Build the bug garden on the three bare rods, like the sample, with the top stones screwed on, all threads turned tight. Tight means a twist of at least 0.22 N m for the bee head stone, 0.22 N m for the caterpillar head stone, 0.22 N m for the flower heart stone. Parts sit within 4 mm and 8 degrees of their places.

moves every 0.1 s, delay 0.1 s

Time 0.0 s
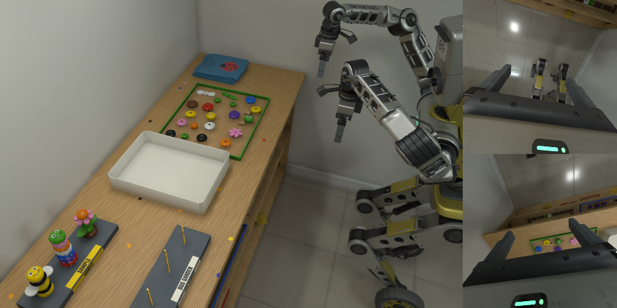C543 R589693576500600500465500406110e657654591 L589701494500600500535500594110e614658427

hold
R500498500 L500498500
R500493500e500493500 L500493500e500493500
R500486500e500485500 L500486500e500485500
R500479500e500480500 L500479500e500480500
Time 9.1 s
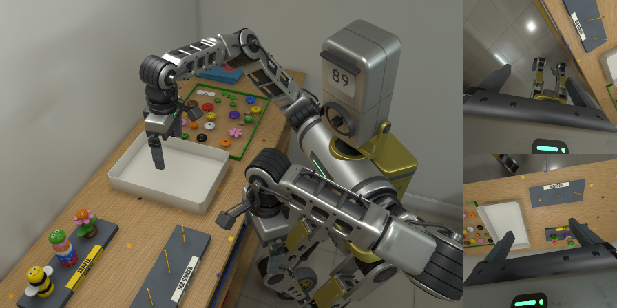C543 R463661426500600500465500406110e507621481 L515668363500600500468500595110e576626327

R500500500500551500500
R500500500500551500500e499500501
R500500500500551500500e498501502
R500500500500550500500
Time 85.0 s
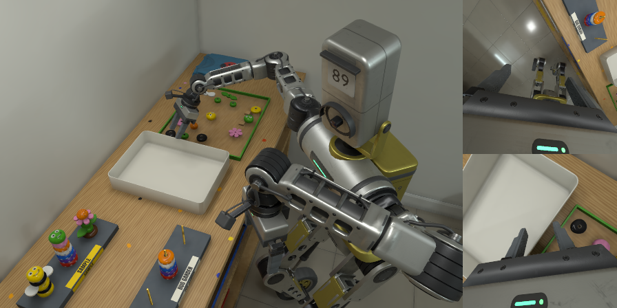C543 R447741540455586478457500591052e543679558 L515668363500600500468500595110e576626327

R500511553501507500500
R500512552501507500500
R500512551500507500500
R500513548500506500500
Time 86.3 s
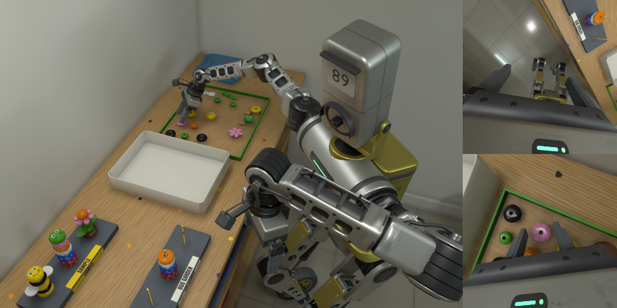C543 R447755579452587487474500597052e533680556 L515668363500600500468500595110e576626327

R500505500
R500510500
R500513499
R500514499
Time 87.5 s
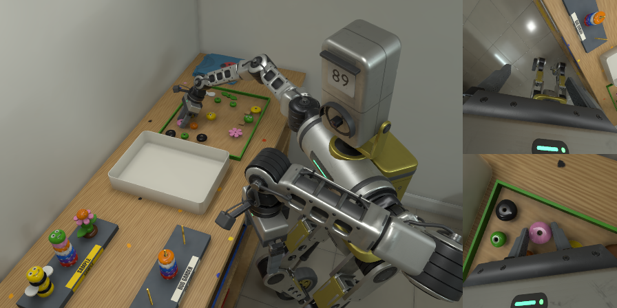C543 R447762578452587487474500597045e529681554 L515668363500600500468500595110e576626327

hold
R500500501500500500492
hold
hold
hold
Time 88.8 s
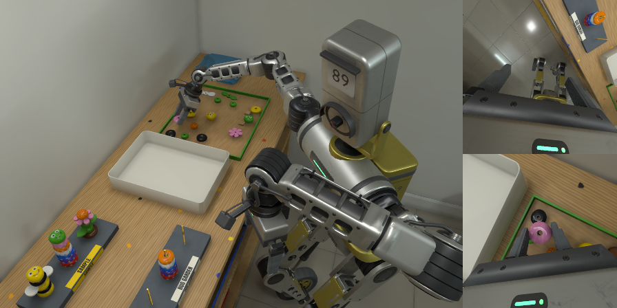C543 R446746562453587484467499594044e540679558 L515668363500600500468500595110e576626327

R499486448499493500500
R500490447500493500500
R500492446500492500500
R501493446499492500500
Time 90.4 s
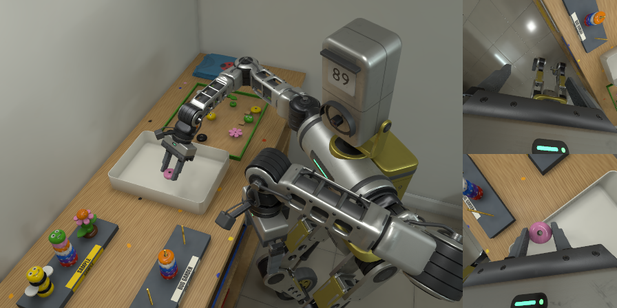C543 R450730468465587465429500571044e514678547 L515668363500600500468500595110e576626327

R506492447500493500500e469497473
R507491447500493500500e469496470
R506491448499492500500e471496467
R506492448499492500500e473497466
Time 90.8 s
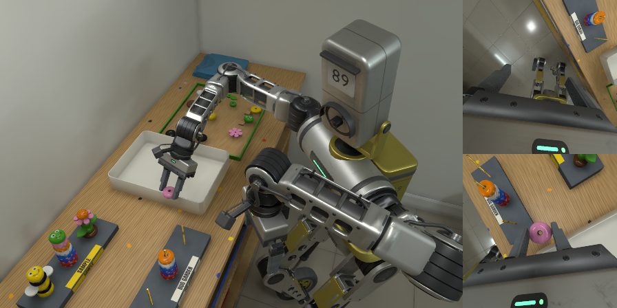C543 R453726445469587461422500562044e500677535 L515668363500600500468500595110e576626327

R507493448500492500500e474497461
R508493448500493500500e476496458
R508493448500493500500e480494459
R508493450499492501500
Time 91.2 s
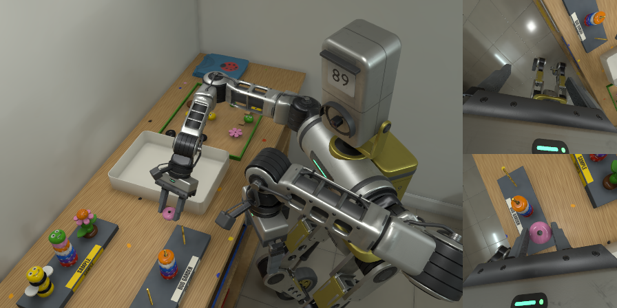C543 R456723422474587458415500553044e489675518 L515668363500600500468500595110e576626327

R507498461499494500500
R504503474500496500500
R502506488
R501506497
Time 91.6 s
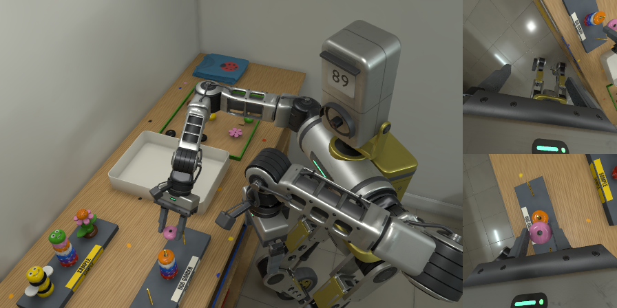C543 R458723407477587456411500545044e483675503 L515668363500600500468500595110e576626327

R500504500499500500500
hold
hold
hold
R497500496
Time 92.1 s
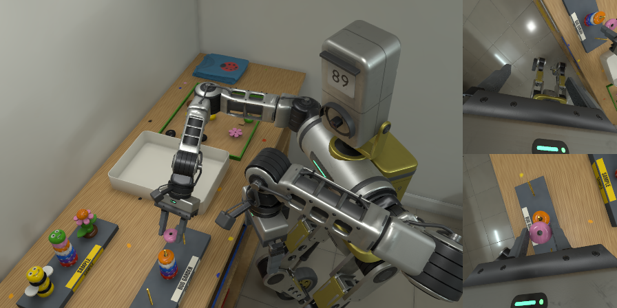C543 R458724407477586455411500545044e483676502 L515668363500600500468500595110e576626327

R495501491
R493502486
R491503485
R493504487
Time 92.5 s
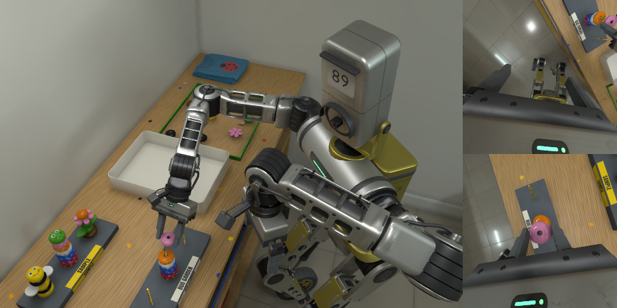C543 R456725403477587455411500545044e482676499 L515668363500600500468500595110e576626327

R495505492
R497504496
R499504498
R500504499
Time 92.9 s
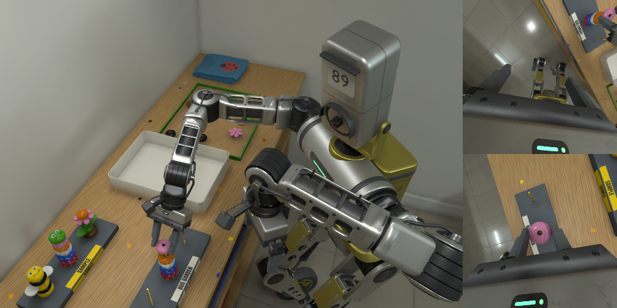C543 R454727399477587455411500545044e481677494 L515668363500600500468500595110e576626327

R500504500
R500504501
R500506501
R500512500
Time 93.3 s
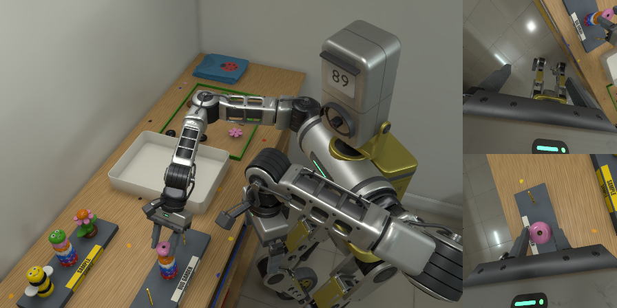C543 R454729399477586455411500545044e481678494 L515668363500600500468500595110e576626327

R500517500
R500513500
hold
R500501500
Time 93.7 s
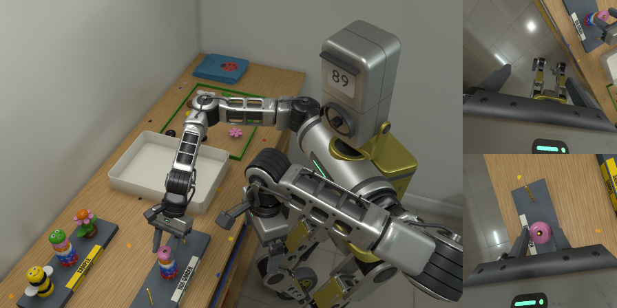C543 R454734399477586455411500545044e481681494 L515668363500600500468500595110e576626327

R500500500
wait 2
R500500500500500500510
R500500500500500500509
hold
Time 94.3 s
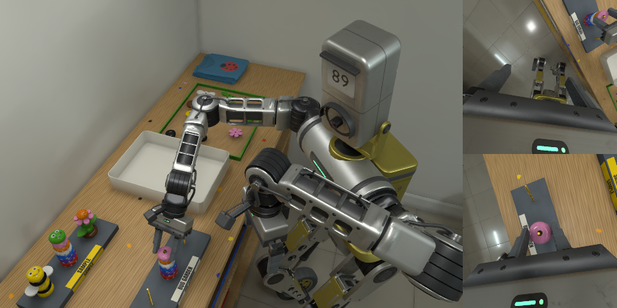C543 R454735399477586455411500545052e481681494 L515668363500600500468500595110e576626327

hold
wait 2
R500492500
R500484502
R499478513501501500500
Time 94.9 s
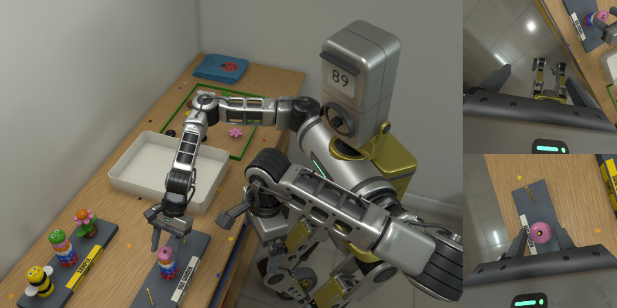C543 R454732399477586455411500545053e481681494 L515668363500600500468500595110e576626327

R497477526502502499500
R497487540503503498500
R497500550504504498500e511495540
R497506555504504498500e514498542
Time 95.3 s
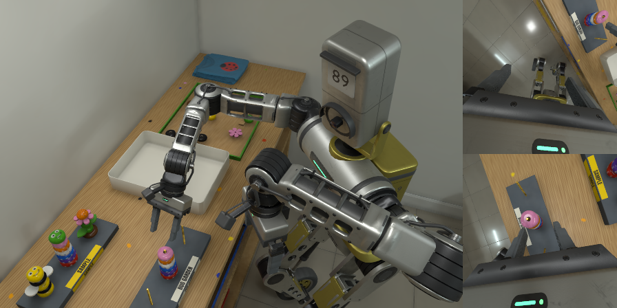C543 R453726413477588459413500549053e483676503 L515668363500600500468500595110e576626327

R499507556504504498500e517501542
R501507555504504497500e519502539
R502508554504504497500e522502539
R503507555503504497500e525501537
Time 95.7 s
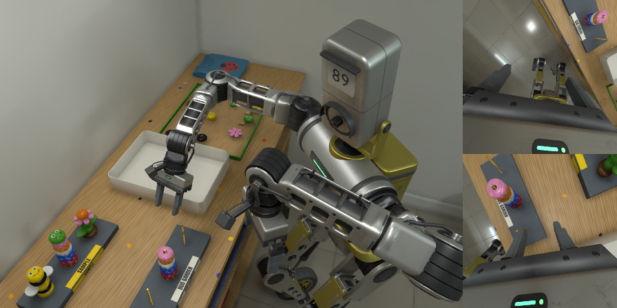C543 R452728437478591465416500554053e490676521 L515668363500600500468500595110e576626327

R504507555503504498500e527501535
R506507554504504498500e529501533
R508507554504504497500
R510506554504504497500
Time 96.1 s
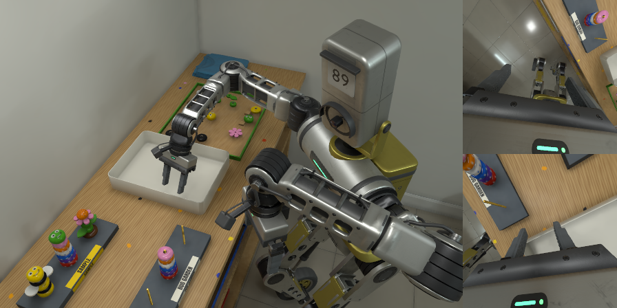C543 R455731461479593471419500559053e502677537 L515668363500600500468500595110e576626327

R511507554503504497500
R512507554503504497500
R514506553504504497500
R516506552504504498500
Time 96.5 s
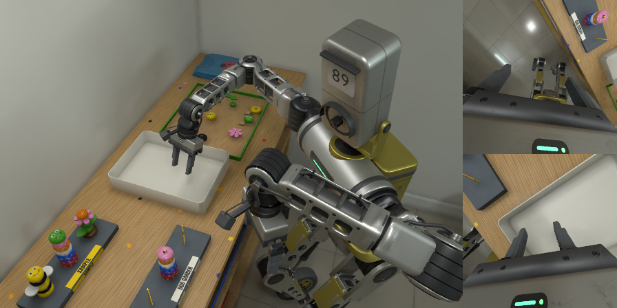C543 R460734485481595477423500564053e518678549 L515668363500600500468500595110e576626327

R517507552503504498500
R518507552503504497500
R520506551503504497500e538501510
R522506550503504497500e538502509
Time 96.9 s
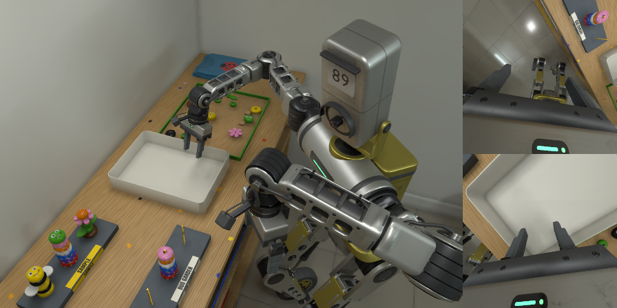C543 R468737508483597482427500568053e535678556 L515668363500600500468500595110e576626327

R523507550503504497500e537502506
R524507549503504497500e535500504
R526507548503504497500e534499502
R527506548503504497500e533498501
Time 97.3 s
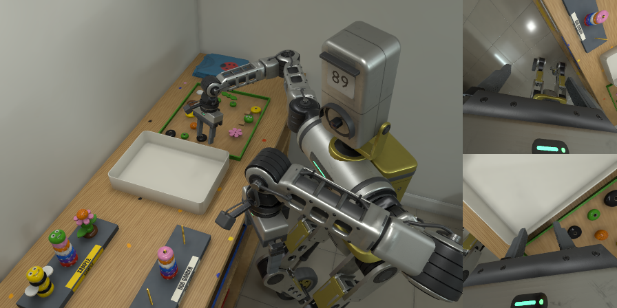C543 R478740530487598487431500573053e552678559 L515668363500600500468500595110e576627327

R528506547503504497500e531498499
R530507546503504496500e529499498
R531507545503504496500e527499496
R533507544503504497500e526498495
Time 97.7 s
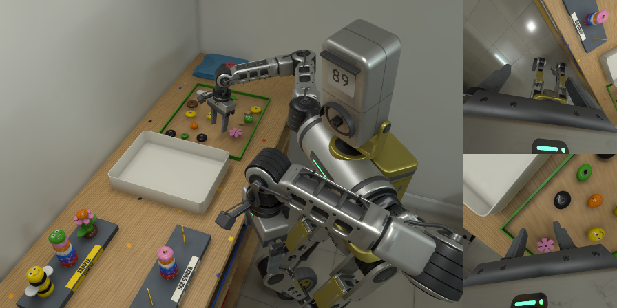C543 R491743551491599492436500577053e566678558 L515668363500600500468500595110e576626327

R534507543503504497500e523498495
R535507543503504496500e522496494
R535507542503504496500e520496494
R537508540503505497500e516499495
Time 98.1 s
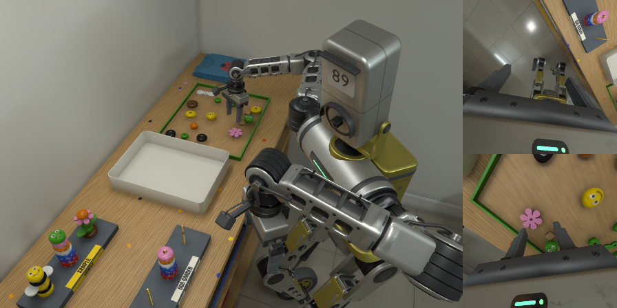C543 R506746570496600496441500581053e576677556 L515668363500600500468500595110e576626327

R536509537503504497500e514499495
R527515527502503497500e509503497
R516519516e502506500
R507515508
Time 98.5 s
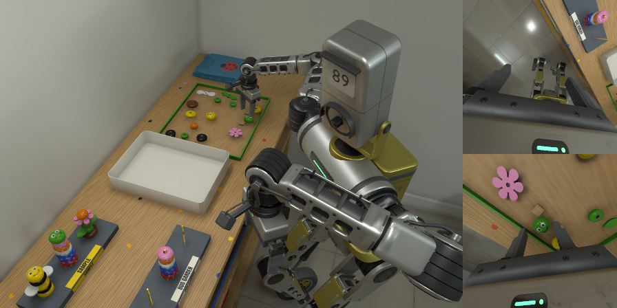C543 R519752583500600499445500584053e582677554 L515668363500600500468500595110e576626327

R502509502
R500504500
hold
hold
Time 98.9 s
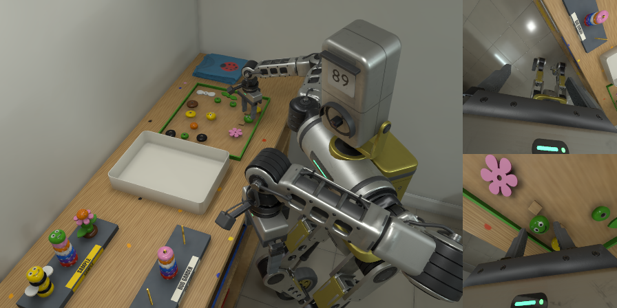C543 R521755585500600500445500584053e582678554 L515668363500600500468500595110e576626327

hold
R499505499
R500510499
R500513499
R500514499
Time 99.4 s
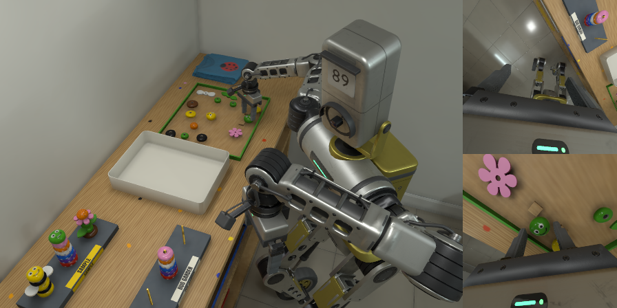C543 R521757585500600500445500584053e582679554 L515668363500600500468500595110e576626327

R500511500
R500507501
R500503500
hold
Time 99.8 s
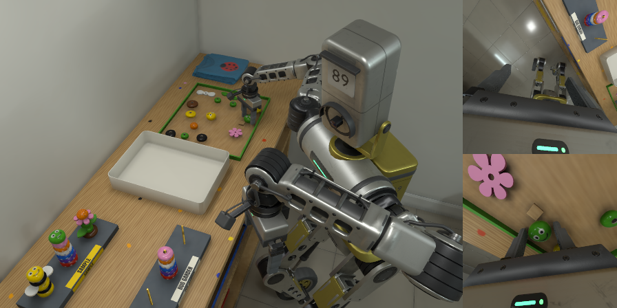C543 R520762584500600500445500584053e580680555 L515668363500600500468500595110e576626327

hold
R500500500500500500492
hold
R500500500500501500492
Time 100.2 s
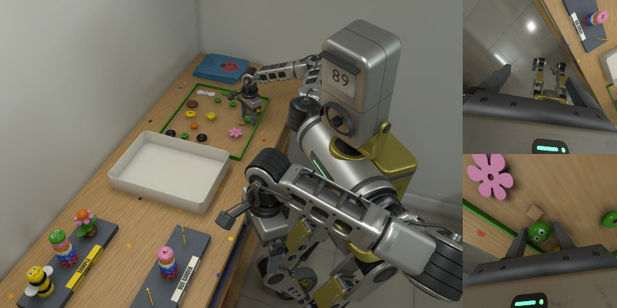C543 R520762584500600500445500584048e580680555 L515668363500600500468500595110e576626327

R500500500500500500492
hold
R500500500500500500492
hold
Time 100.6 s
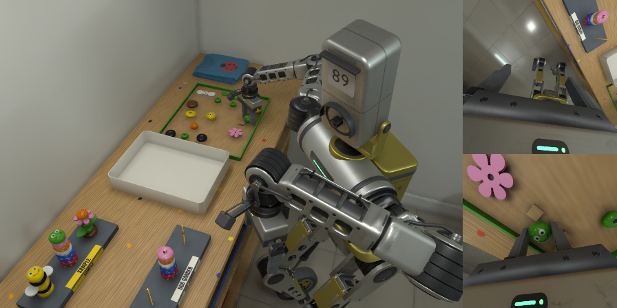C543 R520762584500600500445500584044e580680555 L515668363500600500468500595110e576626327

hold
R500493500
R499485498500499500500e504496499
R492479488500495500500e503495499
R482477476500490500500e498495502
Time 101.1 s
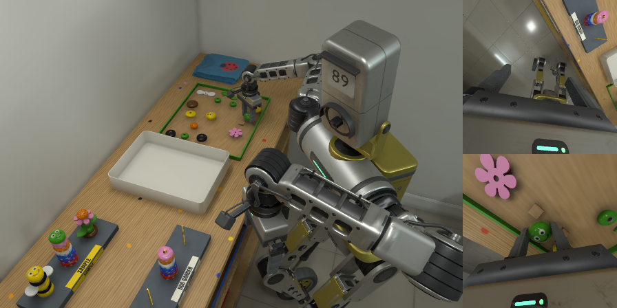C543 R520758583500600500444500583044e581679554 L515668363500600500468500595110e576627327

R474480467500486500500
R471486461500483500500
R470488458500482500500
R470488457500482500500e478501506
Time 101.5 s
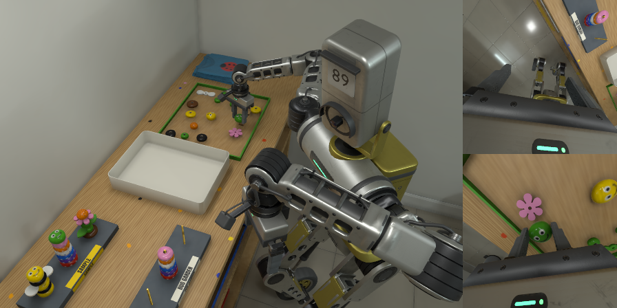C543 R509750568500600500427500568044e578676555 L515668363500600500468500595110e576626327

R470489456500483500500e476504506
R471489456500483500500
R472489456499483500500
R472490456499483500500
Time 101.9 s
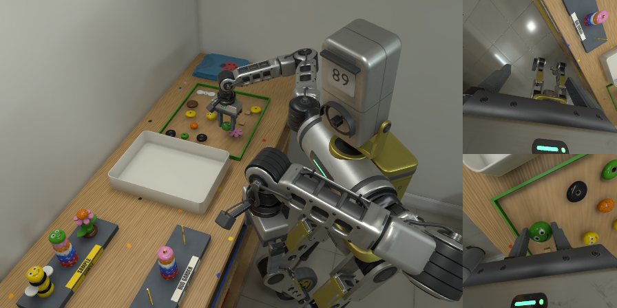C543 R496745549500600501412500547044e567676558 L515668363500600500468500595110e576626327

R473490455500483500500
R474490455500483500500
R475491454500484500500
R476491453499484500500
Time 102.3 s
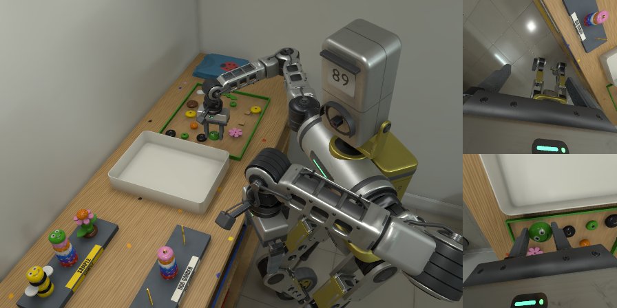C543 R484741529500600500403500522044e551676559 L515668363500600500468500595110e576626327

R477491453499483500500
R477492453500484500500
R478492452500484501500
R479492452500484500500
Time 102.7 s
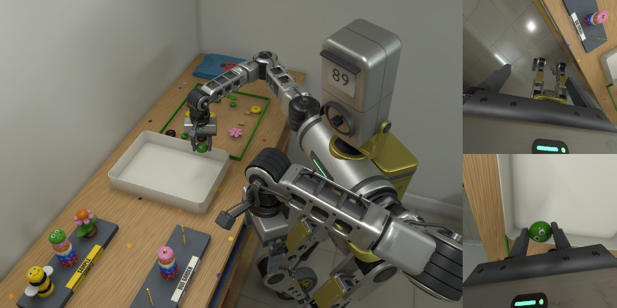C543 R474737508500600500400500498044e531677555 L515668363500600500468500595110e576626327

R479491452500484500500
R480491451499484500500e457499474
R481491450499484501500e459497471
R483492451500484501500e461497467
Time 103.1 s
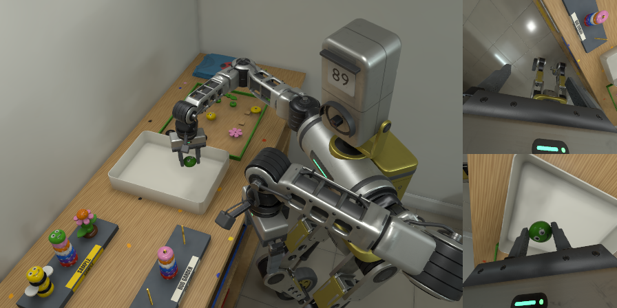C543 R465733486500600500404500473044e512678545 L515668363500600500468500595110e576626327

R484492451500484500500e465498464
R484492450500484500500e467497461
R485492449500484500500e470496459
R486491449499483500500e474495458
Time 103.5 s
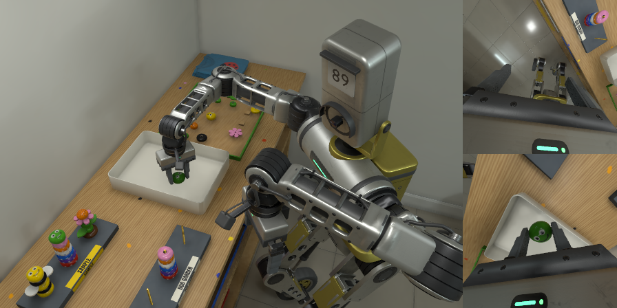C543 R458730464500600501413501450044e495677529 L515668363500600500468500595110e576626327

R487491449499483501500
R489492449500484501500
R489492449500484500500
R490491448499484500500
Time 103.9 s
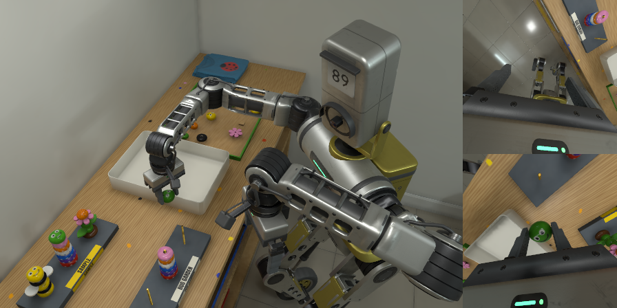C543 R452727442500600501429501430044e485675509 L515668363500600500468500595110e576626327

R491491448499484501500
R491492449500483501500
R492493449500483501500
R494494450500484501500
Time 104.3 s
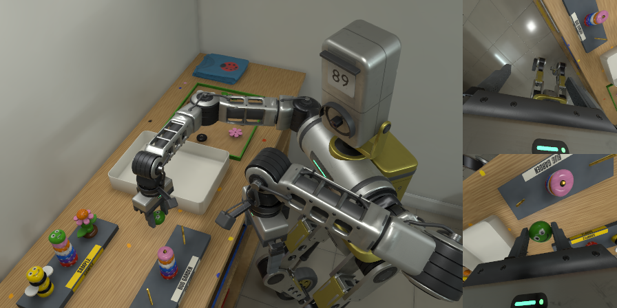C543 R448723419500600500449501414044e481673486 L515668363500600500468500595110e576626327

R496499460500487500500
R497504473499491500500
R498506488
R499506497
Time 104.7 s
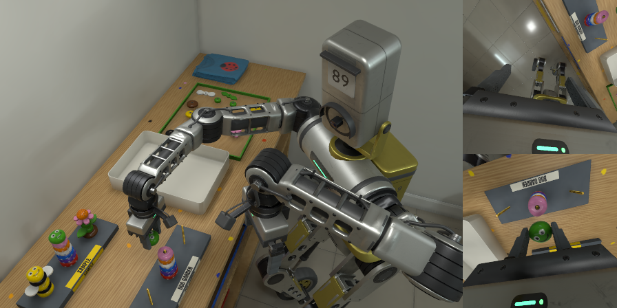C543 R447723403500600500464500407044e483673466 L515668363500600500468500595110e576626327

R499504500
hold
R500500500
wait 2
R505500499
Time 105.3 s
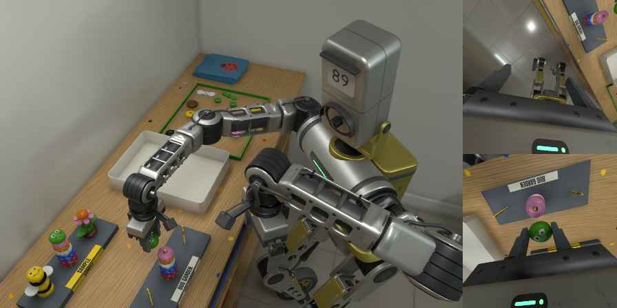C543 R447725403500600500464500407044e483674465 L515668363500600500468500595110e576626327

R511501497
R516502495
R518503495
R515504496
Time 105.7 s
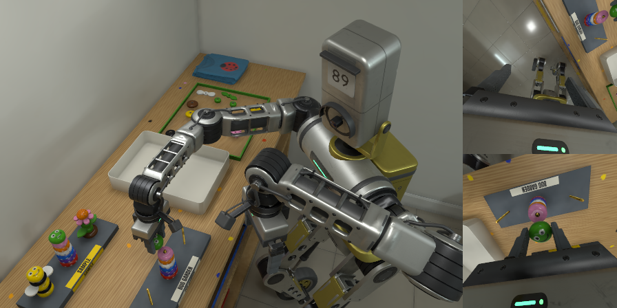C543 R451725402500600500464500407044e483674467 L515668363500600500468500595110e576626327

R510504497
R505504498
R502504499
R501504499
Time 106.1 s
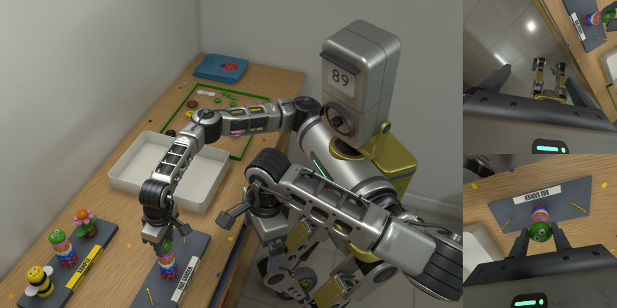C543 R456727401500600500464500407044e483675468 L515668363500600500468500595110e576626327

R500503500
R500503500
R500503500
R500503500
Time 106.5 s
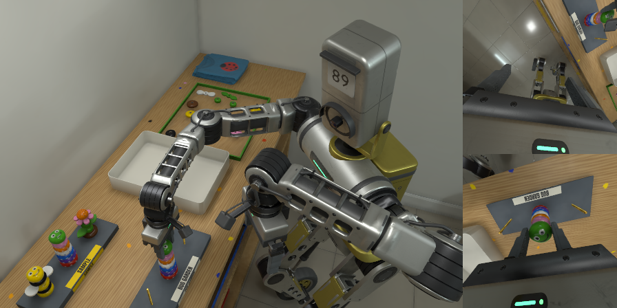C543 R456729400500600500464500407044e483676468 L515668363500600500468500595110e576626327

R500503500
R500502501
hold
hold
R500502501500515500500
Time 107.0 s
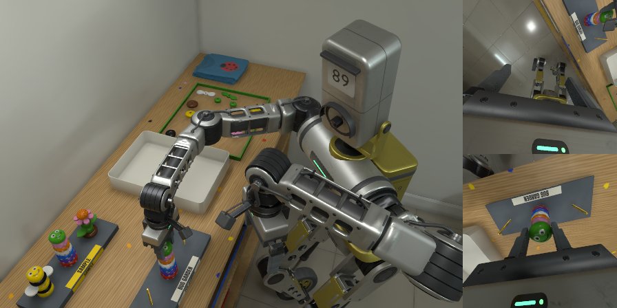C543 R456729400500600500464500407044e483676468 L515668363500600500468500595110e576626327

R500502501501531500500
R500502501501541500500
R500502501500548500500
R501502502500551500500
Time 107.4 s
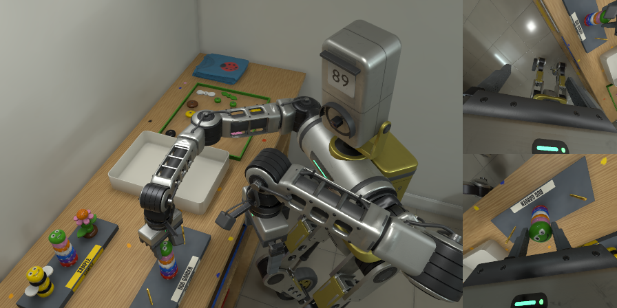C543 R456729400500600500432500427044e483676467 L515668363500600500468500595110e576626327

R501502502500551500500
R501502502501551499500
R502502503501552499500
R502502503501552499500
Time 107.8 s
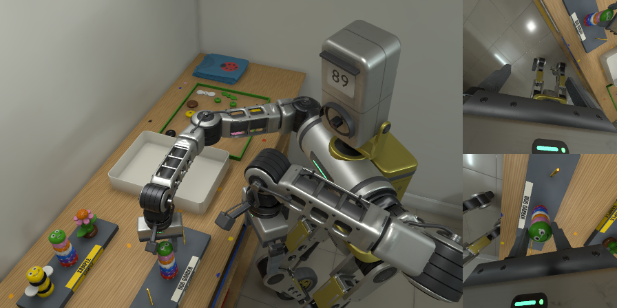C543 R455729400499600499400499494044e483676467 L515668363500600500468500595110e576626327

R503502503501552499500
R504502503501551499500
R504502503501551498500
R505502503500551498500
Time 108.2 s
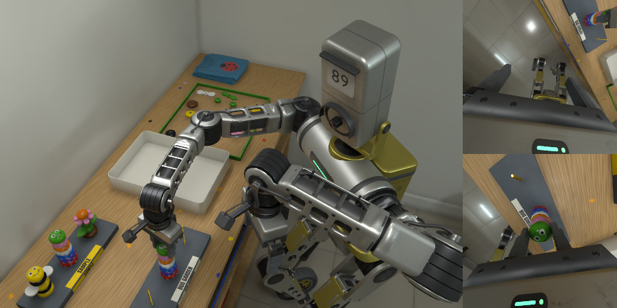C543 R455729400498600499425499566044e483676467 L515668363500600500468500595110e576626327

R505502502500551498500
R506502502500551497500
R506502502500551498500e500496501
R506501501500551498500e500496500
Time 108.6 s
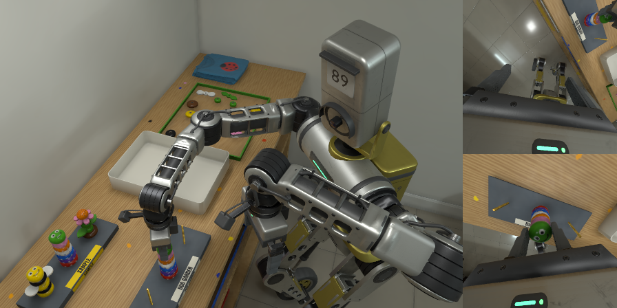C543 R454729400498600500491500600044e483676467 L515668363500600500468500595110e576626327

R506501501499551498500e499502501
R506501500499551498500e500501503
R506501500499551498500e499500500
R506501499499551499500
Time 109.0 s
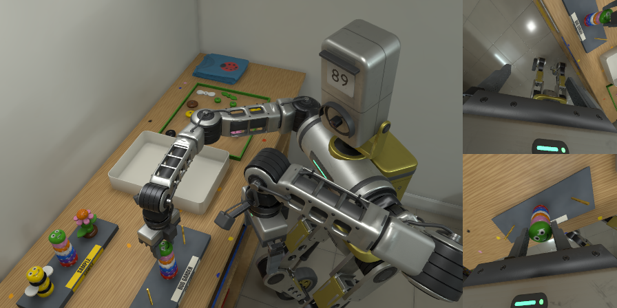C543 R454730401499600500563500578044e483675467 L515668363500600500468500595110e576626327

R505501499499550499500
R505501498500545499500
R505501498500536499500
R504501498499521499500
